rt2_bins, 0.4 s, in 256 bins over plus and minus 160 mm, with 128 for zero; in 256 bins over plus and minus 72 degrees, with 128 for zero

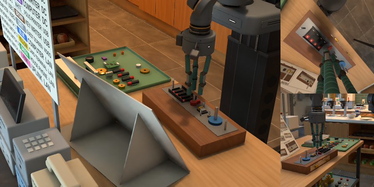R 478 305 927, 1 0 -100, -100 3 -1, 26. Camera 1228 1229 1567, -44 -75 -49, -86 50 1

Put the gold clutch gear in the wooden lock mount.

0 125 91 143 128 128 128 156
